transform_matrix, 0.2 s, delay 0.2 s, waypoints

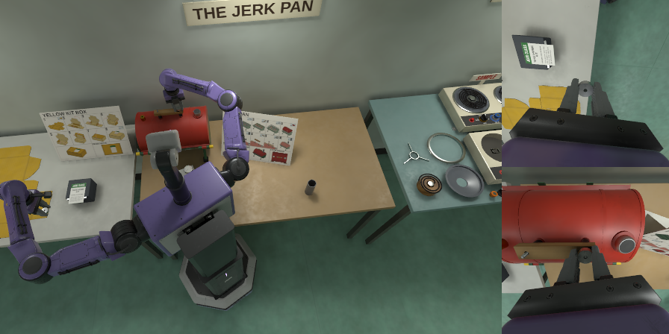R 607 -241 348, 0 0 -100, -31 -95 0, 26. L 455 515 328, 0 0 -100, -82 57 0, 27. Base. Camera -464 53 1591, 40 -28 -88, -58 -81 0
right matrix: 0.949 -0.314 -0.001 0.607 -0.314 -0.949 -0.003 -0.241 0.000 0.003 -1.000 0.348; gripper: 0.026
left matrix: -0.568 -0.823 -0.002 0.455 -0.823 0.568 -0.001 0.515 0.001 0.001 -1.000 0.328; gripper: 0.027
base: 0.000 0.000 0.000

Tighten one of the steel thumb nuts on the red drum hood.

right matrix: 0.627 -0.779 -0.003 0.607 -0.779 -0.627 -0.002 -0.241 0.000 0.004 -1.000 0.348; gripper: 0.000
left matrix: -0.562 -0.827 -0.001 0.455 -0.827 0.561 0.002 0.515 -0.001 0.002 -1.000 0.327; gripper: 0.000
